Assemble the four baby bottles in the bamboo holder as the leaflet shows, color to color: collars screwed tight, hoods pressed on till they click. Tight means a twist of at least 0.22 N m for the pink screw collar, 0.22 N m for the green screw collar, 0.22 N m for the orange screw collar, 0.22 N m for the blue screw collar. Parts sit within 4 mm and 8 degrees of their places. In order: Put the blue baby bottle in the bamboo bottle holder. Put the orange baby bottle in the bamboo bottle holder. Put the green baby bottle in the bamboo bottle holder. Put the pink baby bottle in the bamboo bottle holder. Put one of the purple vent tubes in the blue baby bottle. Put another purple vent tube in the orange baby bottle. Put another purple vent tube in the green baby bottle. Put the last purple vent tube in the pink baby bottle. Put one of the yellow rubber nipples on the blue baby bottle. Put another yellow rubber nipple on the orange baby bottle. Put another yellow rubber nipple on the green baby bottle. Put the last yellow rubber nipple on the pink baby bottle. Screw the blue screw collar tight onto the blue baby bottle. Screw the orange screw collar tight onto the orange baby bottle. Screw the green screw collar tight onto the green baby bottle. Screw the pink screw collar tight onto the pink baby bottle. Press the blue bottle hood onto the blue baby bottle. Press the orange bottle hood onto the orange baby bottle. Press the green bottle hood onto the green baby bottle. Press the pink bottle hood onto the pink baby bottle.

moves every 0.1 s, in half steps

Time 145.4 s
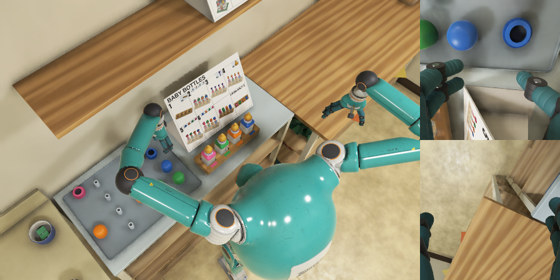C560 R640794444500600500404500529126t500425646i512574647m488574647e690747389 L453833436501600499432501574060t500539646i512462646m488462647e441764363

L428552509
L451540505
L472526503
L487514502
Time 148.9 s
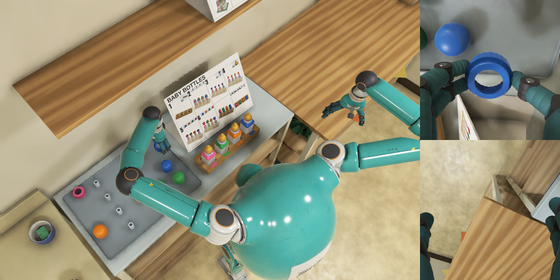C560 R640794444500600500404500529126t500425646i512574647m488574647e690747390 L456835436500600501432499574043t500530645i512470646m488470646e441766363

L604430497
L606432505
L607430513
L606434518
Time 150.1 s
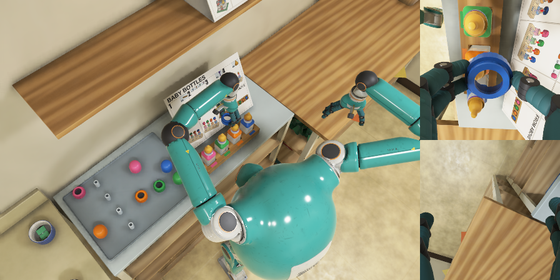C560 R640794444500600500404501529126t500425646i512574647m488574647e690747390 L529812457500600500433500574043t500530645i512470646m488470646e477751398

L608502562
L595504555500500500500
L580508547
L553516534
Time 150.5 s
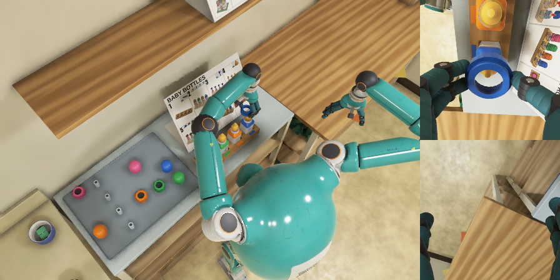C560 R640794444500600500404500529126t500425646i512574647m488574647e690747389 L549813468500600499433500574043t500530645i512470646m488470646e501755408

L530522519
L511516508
hold
hold
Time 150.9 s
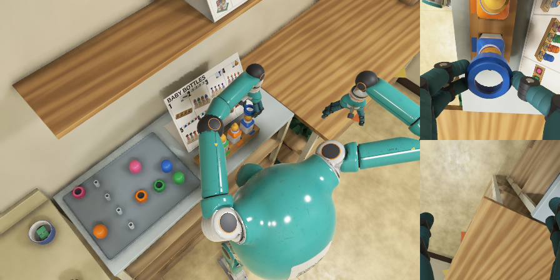C560 R640794444500600500404500529126t500425646i512574647m488574647e690747389 L551816470500600500433500574043t500530645i512470646m488470646e506758409

hold
L497514499
L496528500
L496542500
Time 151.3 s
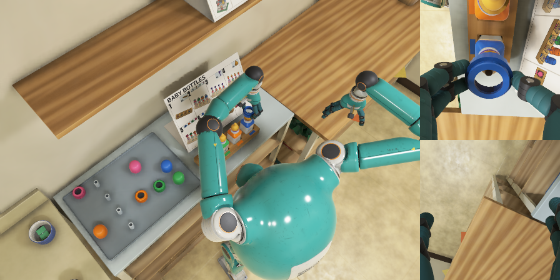C560 R640794444500600500404500529126t500425646i512574647m488574647e690747389 L550820470500600500433500574043t500530645i512470646m488470646e505759410

L500548500
L500546500
L500536500
L500526500
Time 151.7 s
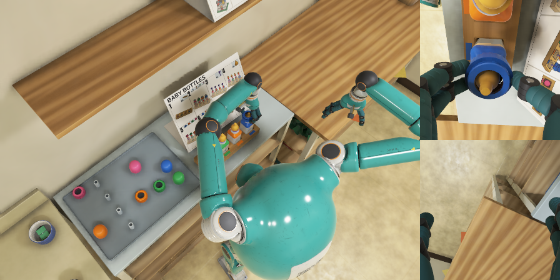C560 R640794444500600500404500529126t500425646i512574647m488574647e690747389 L550828470500600500433500574043t500530645i512470646m488470646e504764411

L500518500
L500518500
L500518500
hold
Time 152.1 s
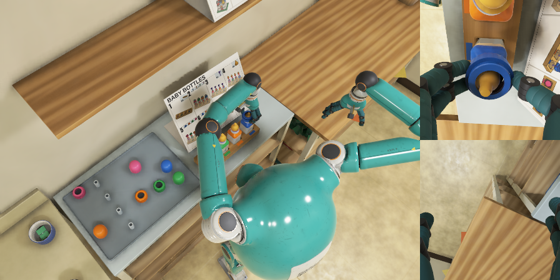C560 R640794444500600500404501529126t500425646i512574647m488574647e690747390 L550828470501600500433501574043t500531645i512471646m488471646e504764411

hold
L500514500
L500502500
L500484500
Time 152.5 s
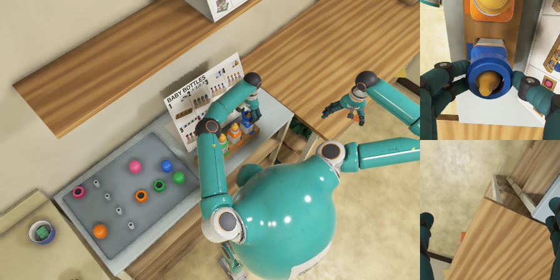C560 R640794444500600500404501529126t500425646i512574647m488574647e690747390 L550828470501600499433501574043t500531645i512471646m488470646e504764411

L500460500
L500438500
L500446500
L500464500
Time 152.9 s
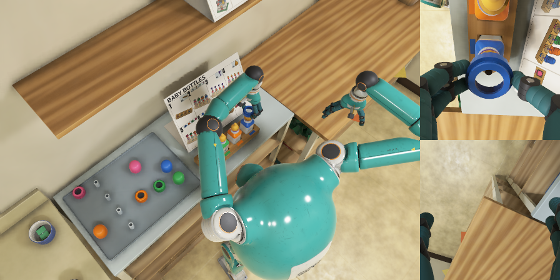C560 R640794444500600500404500529126t500425646i512574647m488574647e690747389 L550817470500600500433500574043t500531645i512471646m488470646e505759410

L498482501
hold
L500500500
hold
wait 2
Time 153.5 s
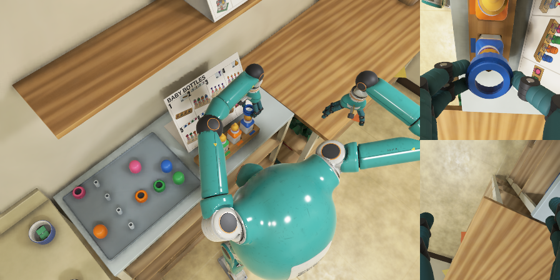C560 R640794444500600500404500529126t500425646i512574647m488574647e690747389 L550816470500600500433500574043t500531645i512471646m488470646e506758409

L502514499
L501530497
L501544497
L500548500
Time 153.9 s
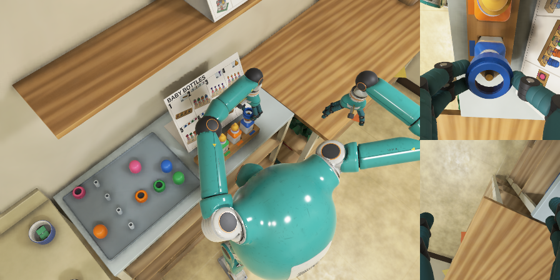C560 R640794444500600500404500529126t500425646i512574647m488574647e690747389 L550823470500600500433500574043t500531645i512471646m488470646e505760410

L500546500
L500536500
L502528499
L502518499
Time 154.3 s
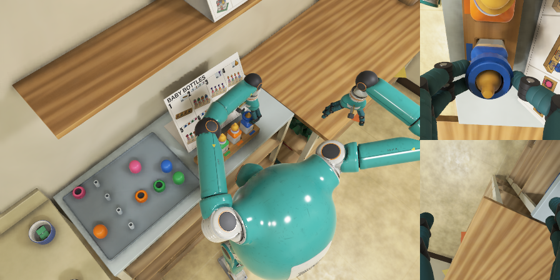C560 R640794444500600500404500529126t500425646i512574647m488574647e690747389 L550829470500600500433500574043t500531645i512471646m488470646e504764411

L500514500
hold
hold
hold
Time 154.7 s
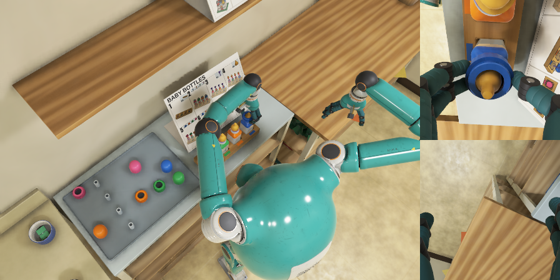C560 R640794444500600500404500529126t500425646i512574647m488574647e690747390 L550829470501600500433501574043t500531645i512471646m488471646e504765411

L500498500
L500480500
L501456502
L500436500
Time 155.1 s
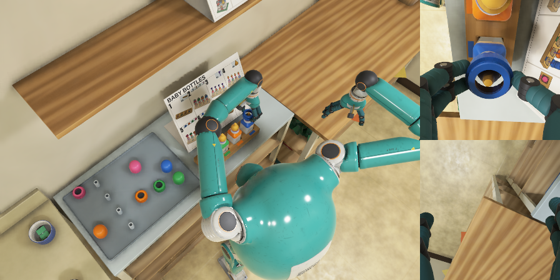C560 R640794444500600500404500529126t500425646i512574647m488574647e690747389 L550824470500600500433500574043t500531645i512471646m488470646e504762410

L499446498
L500464500
L501482502
hold
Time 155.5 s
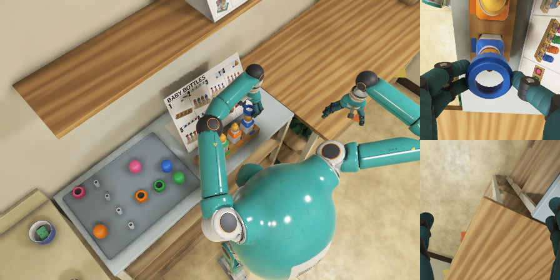C560 R640794444500600500404500529126t500425646i512574647m488574647e690747389 L551816470500600500433500574043t500531645i512471646m488470646e506758409

hold
hold
L499514498
L500528500
L498538501
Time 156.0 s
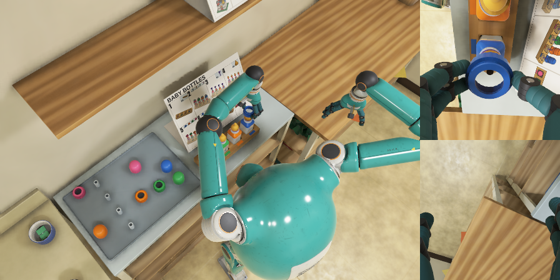C560 R640794444500600500404500529126t500425646i512574647m488574647e690747389 L551819470500600500433500574043t500531645i512471646m488470646e505759410

L500540500
L500538500
L500532500
L500526500
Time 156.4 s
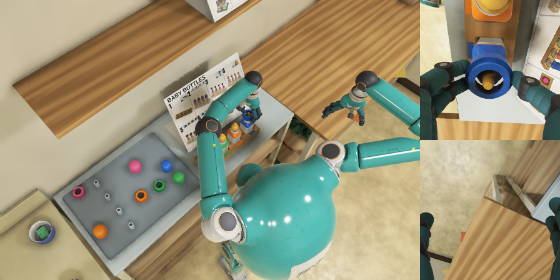C560 R640794444500600500404500529126t500425646i512574647m488574647e690747389 L550826470500600500433500574043t500531645i512471646m488470646e504763410

L502522499
L500516500
L500512500
hold
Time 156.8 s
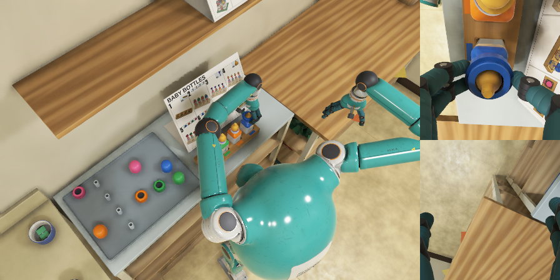C560 R640794444500600500404500529126t500425646i512574647m488574647e690747389 L550829470500600500433500574043t500531645i512471646m488470646e504764411

L500512500
hold
hold
L500506500
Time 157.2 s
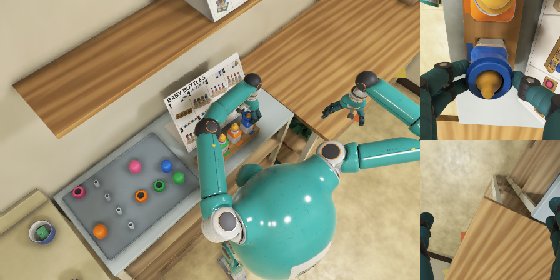C560 R640794444500600500404500529126t500425646i512574647m488574647e690747390 L550829470501600500433501574043t500531645i512471646m488471646e504765411

L500502500
L500500500
L502500499
hold
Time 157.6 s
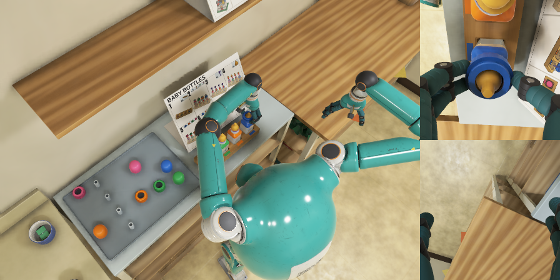C560 R640794444500600500404500529126t500425646i512574647m488574647e690747389 L551829470500600500433500574043t500531645i512471646m488470646e504764411

hold
L500504500
L500506500
L500508500
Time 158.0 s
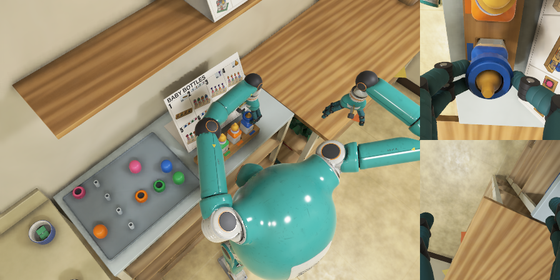C560 R640794444500600500404500529126t500425646i512574647m488574647e690747389 L551829469500600500433500574043t500531645i512471646m488470646e504764411

L500510500
hold
L500512500
hold
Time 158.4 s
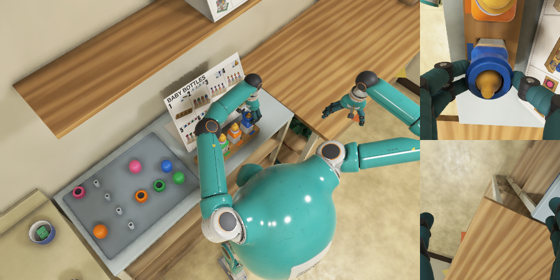C560 R640794444500600500404500529126t500425646i512574647m488574647e690747390 L551829469501600500433500574043t500531645i512471646m488471646e504764411

hold
L500510500499466503500
L502508499499434503500
L502508499499422503500
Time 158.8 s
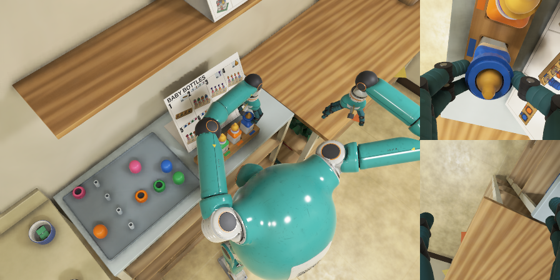C560 R640794444500600500404500529126t500425646i512574647m488574647e690747390 L551829469501600500417500556043t500531645i512471646m488470646e504764410

L500506500498420501500
L500500500498420501500
L502500499498426501500
L501498502498450501500
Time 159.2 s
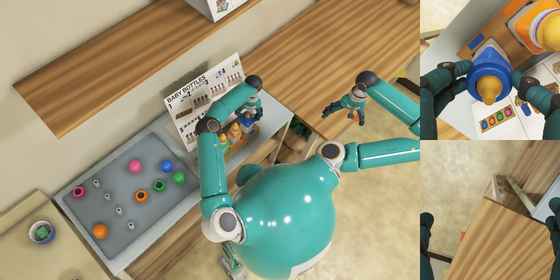C560 R640794444500600500404500529126t500425646i512574647m488574647e690747389 L551830469500600500400500498041t500530645i512474646m488469647e505762410

Li500517494m500524492
hold
hold
hold
L501500502502518499500
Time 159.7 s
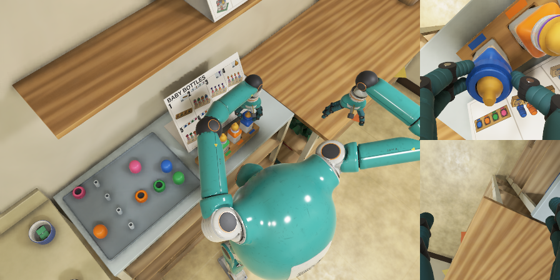C560 R640794444500600500404500529126t500425646i512574647m488574647e690747389 L551830469500600500400500495041t500530645i512475646m488469646e505762410

L501502502502536499500
L500502500499528498500
hold
hold
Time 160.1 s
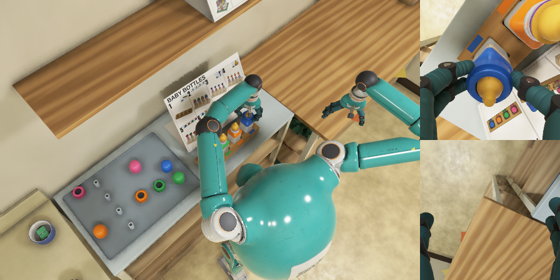C560 R640794444500600500404500529126t500425646i512574647m488574647e690747389 L550830469500600500401500513041t500530645i512475646m488469646e505763410

L500502500502548499500
L498502501504598498500
L498504501501616497500
L498504501501618497500
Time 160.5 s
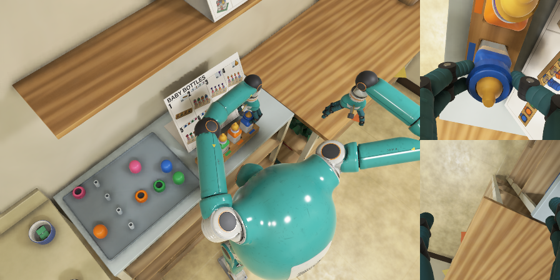C560 R640794444500600500404500529126t500425646i512574647m488574647e690747389 L550830470500600500425500566041t500530645i512475646m488470646e504764411

L501502502503618496500
L502504499503620496500
L502504499502618499500
L503504501502616499500
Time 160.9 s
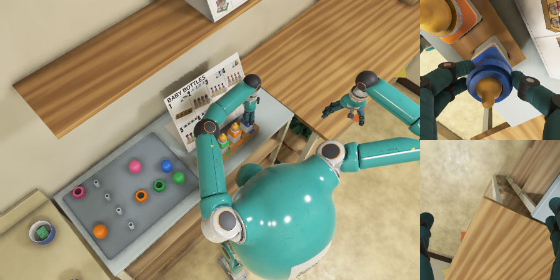C560 R640794444500600500404500529126t500425646i512574647m488574647e690747389 L550830470500600501504499600041t500530645i512475645m488470646e503767411

L503504501501616497500
L502504499501616497500
L502504499502616499500
L502504499502616499500
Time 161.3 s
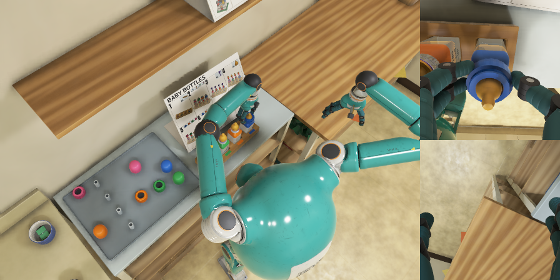C560 R640794444500600500404500529126t500425646i512574647m488574647e690747389 L550830471500600500579500561041t500530645i512475645m488470646e504769411

L502506499502614499500
L502506499502616499500
L504506498501618497500i500515496
L503506496501616497500
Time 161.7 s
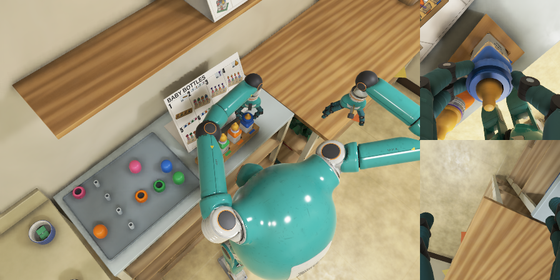C560 R640794444500600500404500529126t500425646i512574647m488574647e690747390 L551830471499600500598501479041t500530645i512475645m488469646e505770411

L503506496503614496500
L502506495501614497500
L502504495501616497500
L502504495501616497500
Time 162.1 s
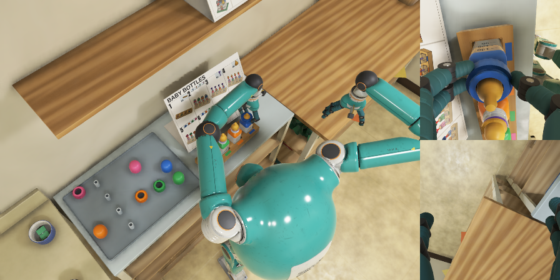C560 R640794444500600500404500529126t500425646i512574647m488574647e690747390 L551830470499600501547501412041t500530645i512475645m488469646e504771411

L500504496501616497500
L497504495499606498500t500480494i500511498m500519496
L498504496499566498500t500493498i500504499m500507499
L498504496497524499500t500501500i500499500m500499500
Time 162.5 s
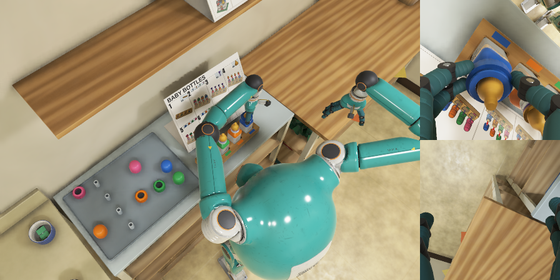C560 R640794444500600500404500529126t500425646i512574647m488574647e690747389 L552830470500600501477501403042t500531645i512474645m488469646e503772411

Lt500502500i500498500m500498500
Lt500503500i500498500m500497500
Lt500504500i500497500m500497500
L498502501500500500500t500505500i500492500m500495500
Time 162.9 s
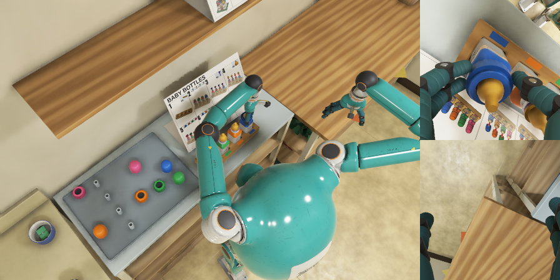C560 R640794444500600500404500529126t500425646i512574647m488574647e690747389 L551831469500600500475500403048t500534645i512472645m488466646e503773411

Li500491501m500497500
Li500494501m500499500
hold
L500500500500492500500
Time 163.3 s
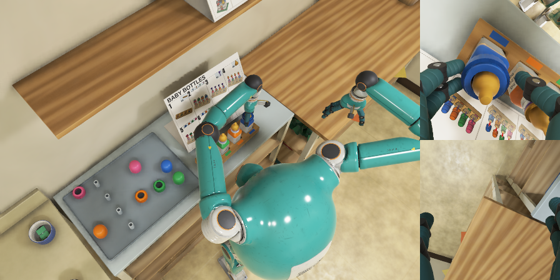C560 R640794444500600500404500529126t500425646i512574647m488574647e690747389 L551831470500600500475500403057t500538645i512464646m488463646e503773411

L501500502498452501500
L501500502496408502500
L501500502496386502500
L499500503499384503500
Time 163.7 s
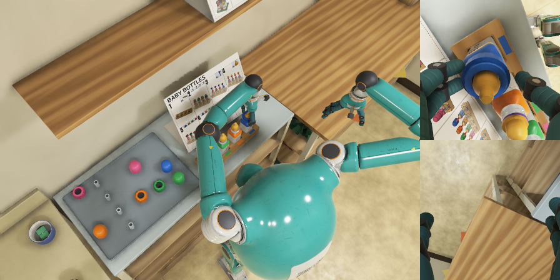C560 R640794444500600500404500529126t500425646i512574647m488574647e690747389 L551831470500600500532500405057t500538645i512464646m488463646e504772412

L499500503499382503500
L498500501496384502500
L498500501496384502500
L498500501496384502500
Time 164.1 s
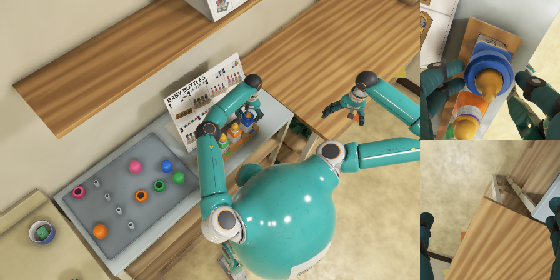C560 R640794444500600500404500529126t500425646i512574647m488574647e690747389 L551831470500600500594500465057t500538645i512464646m488463646e504771411

L496500502496384502500
L496500500497382504500
L499500498499382503500
L499500498498384501500
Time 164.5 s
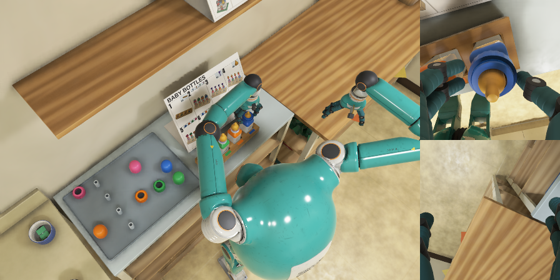C560 R640794444500600500404500529126t500425646i512574647m488574647e690747389 L551831470500600500587500550057t500538645i512464646m488463646e504770411

L497500499496384502500
L499500498496384502500
L501500497496384502500
L499500498496382502500
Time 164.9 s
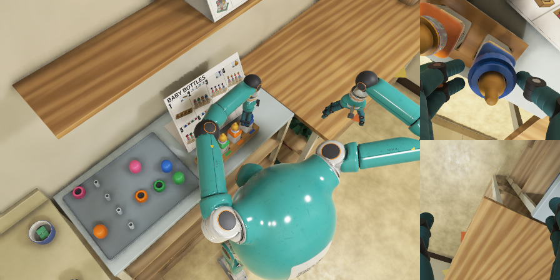C560 R640794444500600500404500529126t500425646i512574647m488574647e690747389 L550831470500600500517500599057t500538645i512464646m488463646e503768411

L499500498496382502500
L501500497497384504500
L504500498497384504500
L504498498498384501500
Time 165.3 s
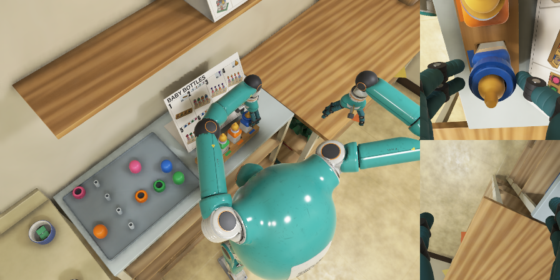C560 R640794444500600500404500529126t500425646i512574647m488574647e690747389 L550831469500600500435500576057t500538645i512464646m488463646e504766411

L502500499498382501500
L502500499496384502500
L504500500496382502500
L504498500498390501500t500496500i500504500m500504500
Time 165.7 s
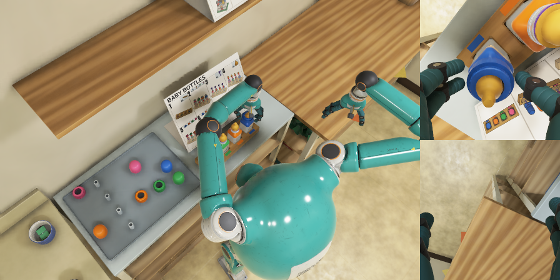C560 R640794444500600500404500529126t500425646i512574647m488574647e690747389 L551831469500600500400500508057t500538645i512464646m488463646e505763410

L502500499498432501500t500495500i500505500
Lt500495500m500505500
L500500500500496500500t500495500i500505500m500504500
Lt500495500i500505500m500504500
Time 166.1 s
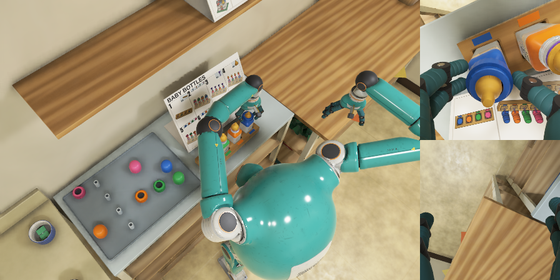C560 R640794444500600500404500529126t500425646i512574647m488574647e690747389 L551831469500600500406500467048t500533645i512469646m488467646e506762410

Lt500501500i500505500m500499500
L500500500500510500500t500501500i500505500
L497502499502550499500t500495499i500502500m500503500
L497502499501592497500t500482496i500509498m500512498
